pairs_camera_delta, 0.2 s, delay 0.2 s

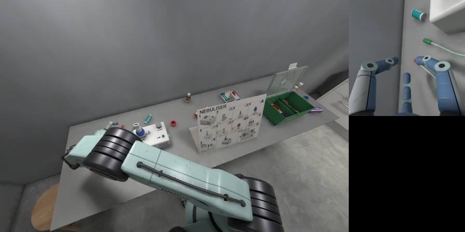R -358 74 712, 20 -39 90, -26 86 44, 43, tips 0 -29 146, 26 15 147, -25 15 147. Base. Camera 730, 0 -57 -82

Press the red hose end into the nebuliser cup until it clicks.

position x=-26 y=+26 z=+46 rotation rx=+3.0 ry=+3.1 rz=-8.8 grip=-1 thumb thumb_x=+0 thumb_y=+0 thumb_z=+0 index index_x=+0 index_y=+0 index_z=+0 middle middle_x=+0 middle_y=+0 middle_z=+0 | base forward=+0 left=+0 turn_left=+0.0
